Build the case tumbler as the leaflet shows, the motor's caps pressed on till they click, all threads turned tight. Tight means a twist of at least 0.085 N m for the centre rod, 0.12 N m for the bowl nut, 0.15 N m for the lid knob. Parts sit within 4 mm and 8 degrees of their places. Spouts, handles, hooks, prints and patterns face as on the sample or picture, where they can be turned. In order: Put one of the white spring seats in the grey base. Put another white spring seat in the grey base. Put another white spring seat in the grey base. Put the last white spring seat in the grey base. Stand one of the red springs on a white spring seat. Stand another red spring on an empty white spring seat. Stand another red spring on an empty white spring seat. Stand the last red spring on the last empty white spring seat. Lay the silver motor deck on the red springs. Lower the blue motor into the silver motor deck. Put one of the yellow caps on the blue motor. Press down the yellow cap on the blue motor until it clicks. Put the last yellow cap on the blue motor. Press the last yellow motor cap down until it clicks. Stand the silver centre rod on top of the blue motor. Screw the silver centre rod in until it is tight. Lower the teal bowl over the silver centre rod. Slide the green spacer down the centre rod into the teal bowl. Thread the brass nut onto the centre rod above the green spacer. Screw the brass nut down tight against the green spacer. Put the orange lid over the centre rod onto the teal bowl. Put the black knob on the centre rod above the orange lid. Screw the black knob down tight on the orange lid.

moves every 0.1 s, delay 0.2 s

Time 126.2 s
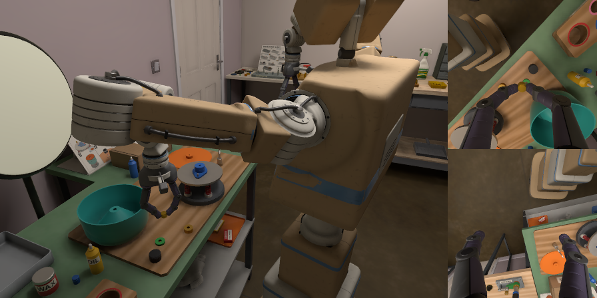C526 R566583537500600500438500422126t500426646i500574647e620500531 L459617398500600500409500459010t500513646i500487646e459529347

hold
hold
hold
L500499499
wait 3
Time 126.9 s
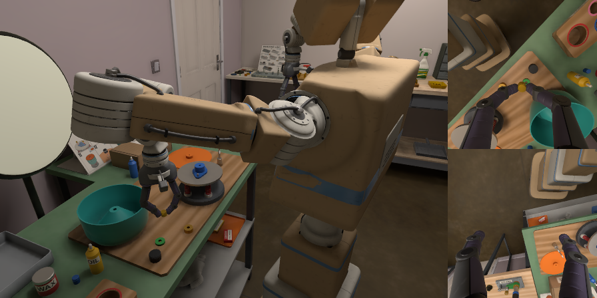C526 R566583537500600500438500422126t500426646i500574647e620500531 L458616398500600500409500459010t500513646i500487646e459530347

B500499497
B500498487
L502499500 B500495472
B499492458
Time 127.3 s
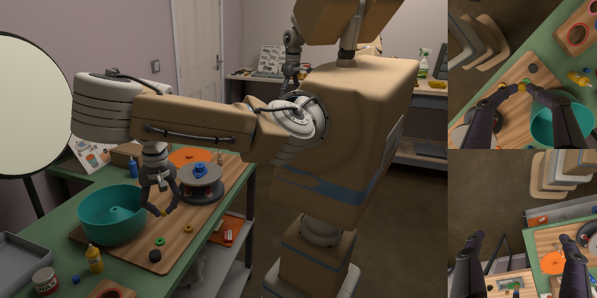C526 R568583537500600500437500423126t500426646i500574647e622500530 L458617399500600500408500460010t500513646i500487646e458530349

B499489448
B499488438
B499487430
B499486426
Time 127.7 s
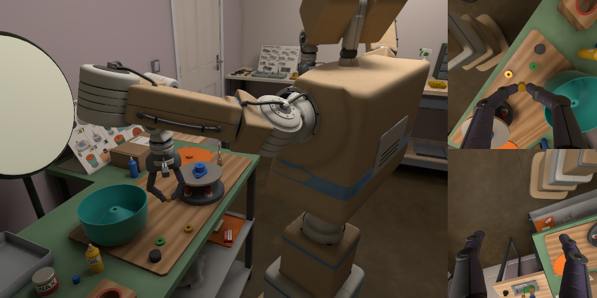C526 R589583540500600500426500433126t500426646i500574647e642500525 L460617420500600500403500475010t500513646i500487646e451530371

B499485427
B499486432
B499488436
B500490446
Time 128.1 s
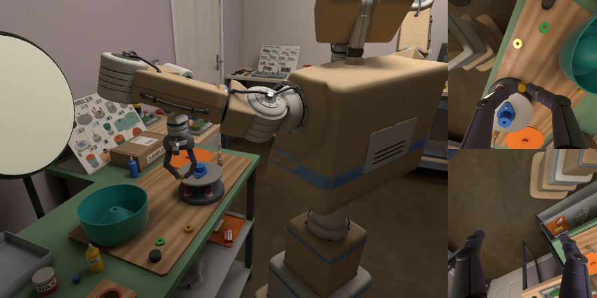C526 R619583538500600500413500451126t500426646i500574647e667500512 L467617450500600500400500496010t500513646i500487646e448530403

B500492457
B500494471
B500497486
hold
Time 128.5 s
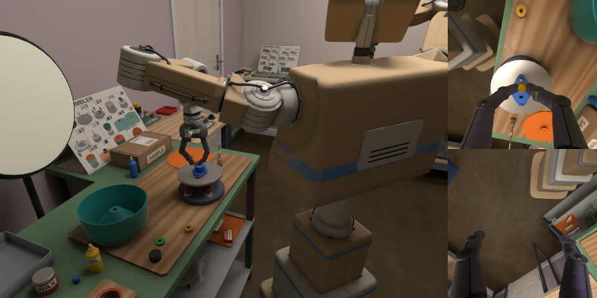C526 R637583534500600500407500463126t500426646i500574647e681500502 L475617466500600500400500509010t500513646i500487646e450530423

hold
hold
hold
hold
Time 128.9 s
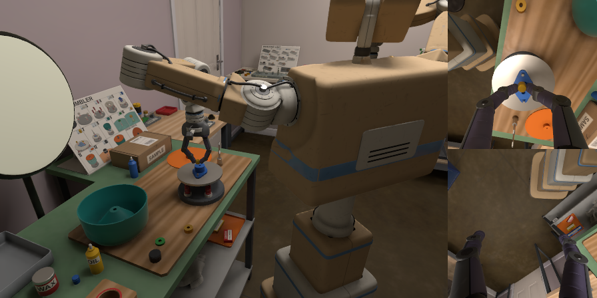C526 R638583533500600500407500464126t500426646i500574647e682500501 L475617467500600500401500510010t500513646i500487646e450530424

L501501499
L501504498
L500505498
L500504498
hold
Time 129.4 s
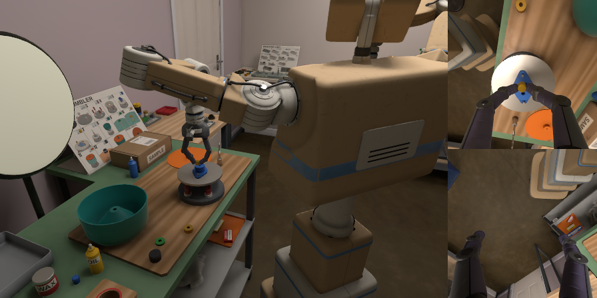C526 R638583533500600500407500464126t500426646i500574647e682500501 L475618467500600500401500510010t500513646i500487646e450531424

hold
L501499499
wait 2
L500503499500500501500
L500507498
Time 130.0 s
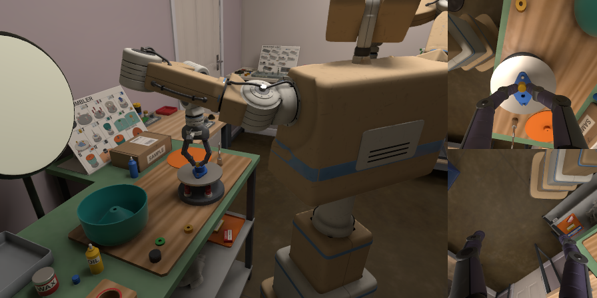C526 R638583533500600500407500463126t500426646i500574647e682500501 L475619467500600500401500510010t500513646i500487646e449531424

L500509497
L500509497
L500509498
L500507499
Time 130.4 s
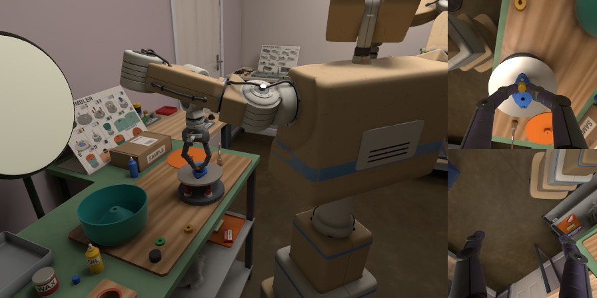C526 R638583534500600500407500463126t500426646i500574647e682500501 L475623466499600500401499510010t500513646i500487646e449533425

L501506499
L501506499
L500506499
L500505499
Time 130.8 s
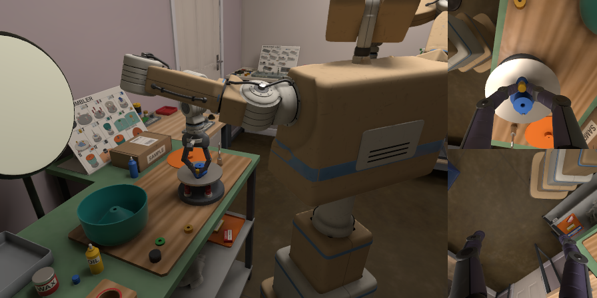C526 R638583533500600500407500464126t500426646i500574647e682500501 L475626466499600500401499510010t500513646i500487646e449535426

hold
L501500499
hold
hold
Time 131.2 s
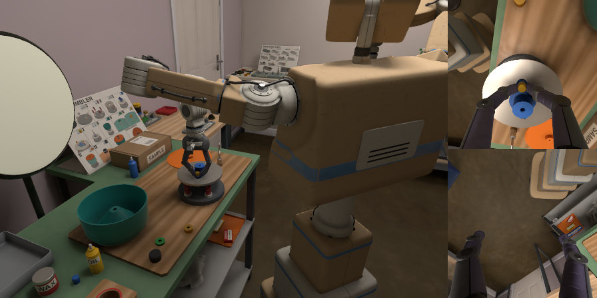C526 R638583533500600500407500463126t500426646i500574647e682500501 L474628466499600500401499510009t500513645i500487646e449536426

Lt500494498i500509497
Lt500498499i500503499
Lt500501500i500499500
L500498499t500503500i500497500
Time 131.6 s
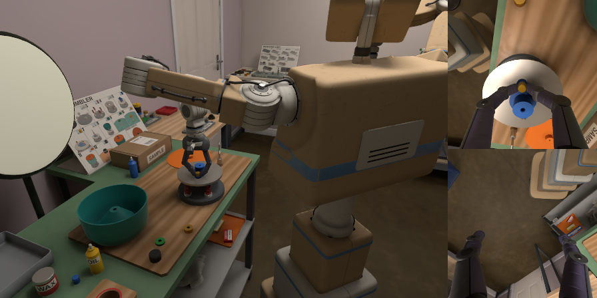C526 R638583533500600500407500464126t500426646i500574647e682500501 L475629466499600500401499510010t500513645i500487646e449536426

L500493499
L501488498
L502487498t500501500
L502489498t500501500
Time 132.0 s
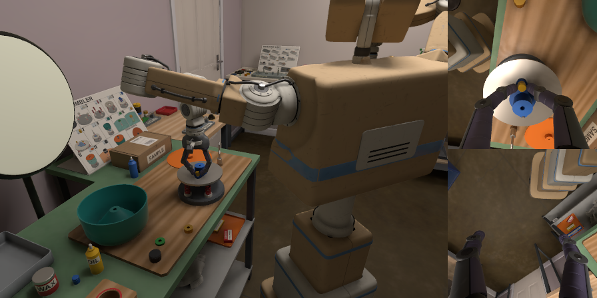C526 R638583534500600500407500463126t500426646i500574647e682500501 L475626466499600500401499510015t500516646i500484646e449535425

L501493498t500501500i500499500
Lt500501500
hold
Lt500496501i500504501
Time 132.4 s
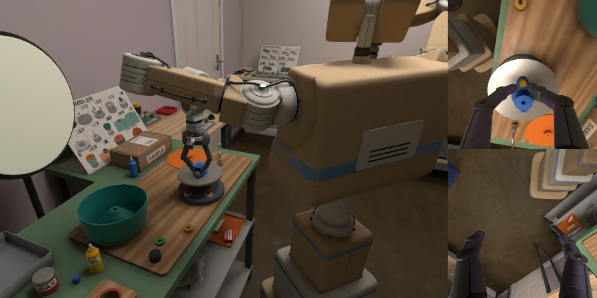C526 R638583533500600500407500464126t500426646i500574647e682500501 L475624466499600500401499510017t500517646i500483646e449534424

hold
Lt500496500
Lt500494500i500506500
Lt500494500i500506500
Li500506500
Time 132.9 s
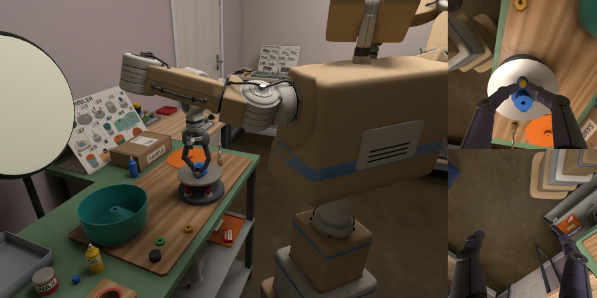C526 R638583533500600500407500463126t500426646i500574647e682500501 L475624466499600500401499510008t500512646i500487647e449534424

Lt500495500i500506500
L501501499t500495498i500507497
L501504499t500485493i500521489
L500505499t500482490i500526484
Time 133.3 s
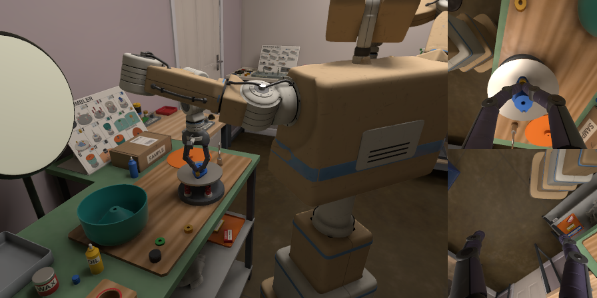C526 R638583533500600500407500463126t500426646i500574647e682500501 L475624466499600500401499510000t500507647i500493647e449534424

L500505499t500489495i500516492
L501508499t500480489i500529483
L500509499t500471481i500541469
L500512499t500471480i500541468
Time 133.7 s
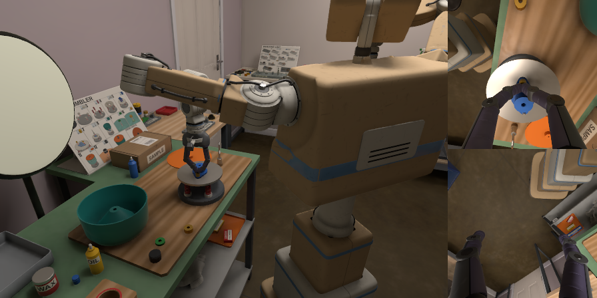C526 R638583533500600500407500464126t500426646i500574647e682500501 L475625466499600500401499510000t500505645i500494646e449535425

L500514499t500471481
Li500541469
hold
hold
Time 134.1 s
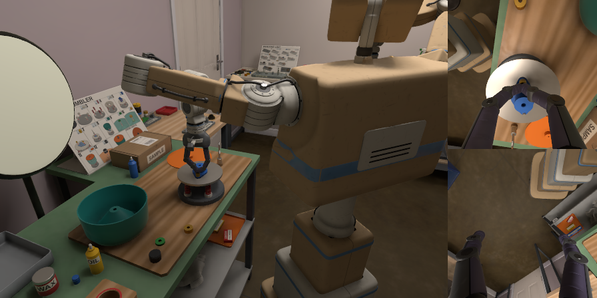C526 R639583533500600500407500463126t500426646i500574647e681500502 L475625466499600500401499510000t500504644i500495645e449535425

L500506498t500475485i500537474
L499497498t500491494i500519489e501496499
L496484498t500509500i500495499e501489494
L490473498500501500500t500516501i500486501
L473481497
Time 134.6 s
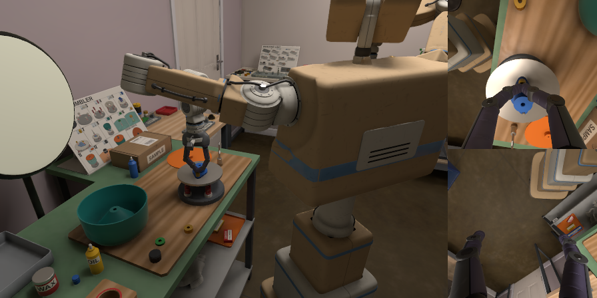C526 R638583534500600499407500464126t500426646i500574647e681500501 L474623466499600500401499510000t500507645i500495645e449533424

L456498497499501500500
L447510498498502500500
L446515498498502501500
L446518498498501501500
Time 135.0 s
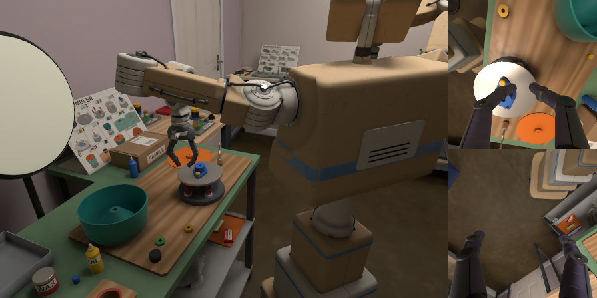C526 R638583533500600500407500464126t500426646i500574647e682500501 L457620465500600498401500512022t500520646i500481646e447534417

L449519497499501501500i500499500e500507508
L449521497499502502500
L449522498499502502500
L450523499499502502500e503521526
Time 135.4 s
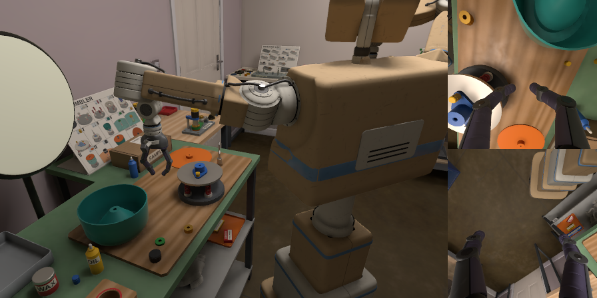C526 R638583533500600500407500464126t500426646i500574647e682500501 L434629464500600496401501515023t500520646i500481647e447538420

L452524499499501502500e506526532
L457522498499501502500e510530537
L464518497499501502500
L476513498
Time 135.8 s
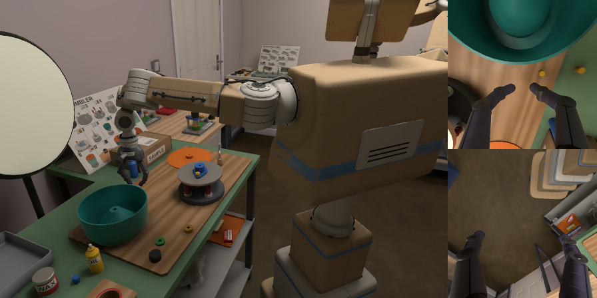C526 R638583533500600500407500464126t500426646i500574647e682500501 L414639464500600494401501516023t500520646i500480647e450548433

L485506500
L494501501500501501500
hold
hold
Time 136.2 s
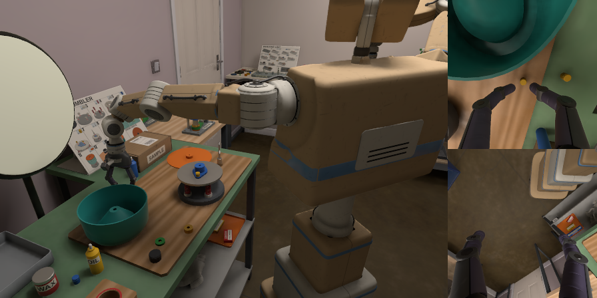C526 R638583533500600500407500463126t500426646i500574647e682500501 L406644464499600493401501517024t500520646i500480647e455558443

L502498499
L502499499
L502504499
L502511499
L503515500
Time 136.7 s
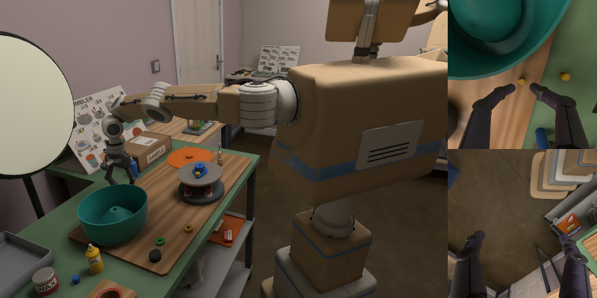C526 R638583533500600500407500464126t500426646i500574647e682500501 L406644464499600493402500517024t500520646i500480647e456559444

L502516499
L502512499
L502507499t500496500i500505500
hold
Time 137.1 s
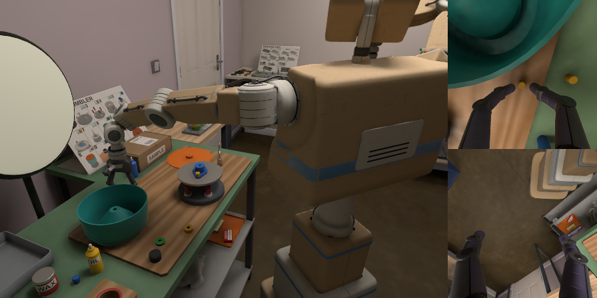C526 R638583533500600500407500464126t500426646i500574647e682500501 L406651464499600493402500517024t500520646i500480647e458564445

L501499499t500496500
Lt500496500i500505500
L502498499500501501500t500496500i500505500
Lt500496500i500505500
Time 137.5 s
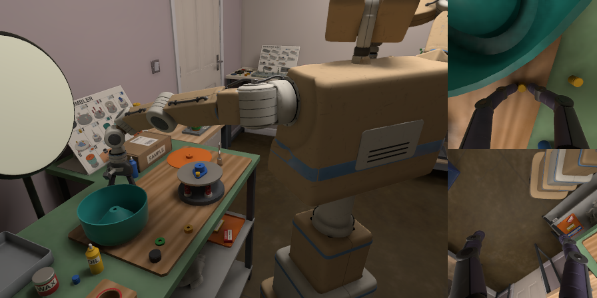C526 R638583533500600500407500463126t500426646i500574647e682500501 L406653464499600493402500517015t500516646i500485647e458566445

Lt500499500i500503499
Lt500496498i500508496
L502498498t500493496i500513494
L504491499t500491496
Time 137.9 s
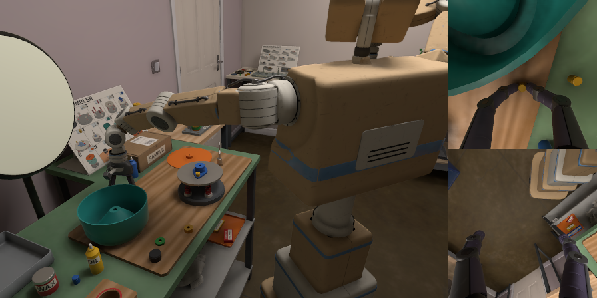C526 R638583533500600500407500464126t500426646i500574647e682500501 L406652464498600493402499518012t500515646i500486647e458565445

L509484500
L523478503500499499500
L536473508
L543469512500499500500e485467470
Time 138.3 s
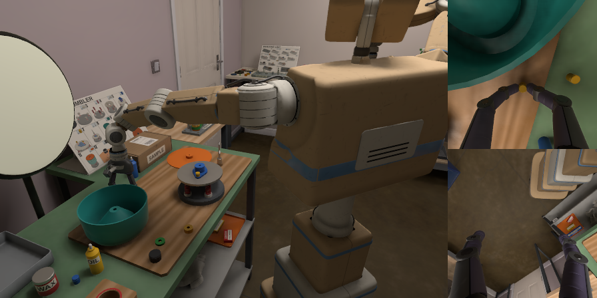C526 R638583533500600500407500463126t500426646i500574647e682500501 L408649465498600493402499518010t500514645i500488646e454558441

L547469513e491473479
L548472513500499500500e496478489
L548473513500498499500e501478498
L548474513e504479506
